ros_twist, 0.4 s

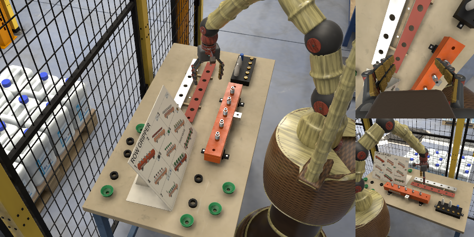R 598 -92 985, -1 0 -100, -66 -75 0, 106. Base. Camera -142 1054 2136, 44 -54 -72, -79 -61 -2

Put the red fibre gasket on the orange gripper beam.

twist: {linear: {x: 0.112, y: -0.080, z: -0.131}, angular: {x: 0.01, y: -0.02, z: -0.81}}
gripper: {position: 0.070}
cmd_vel: {linear: {x: 0.000, y: 0.000}, angular: {z: 0.000}}
